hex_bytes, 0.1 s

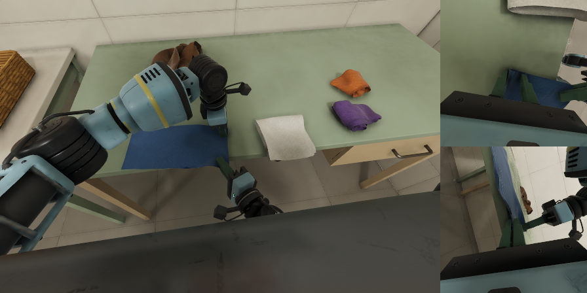R 1 471 239, -52 14 84, 0 -99 16, 2. L 9 465 356, 18 98 1, 4 0 -100, 28. Base. Head -8 58. Camera 1281, 0 85 53, 100 0 0

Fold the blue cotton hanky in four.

800800800800800800FFF801800806800800800C12800800800800800
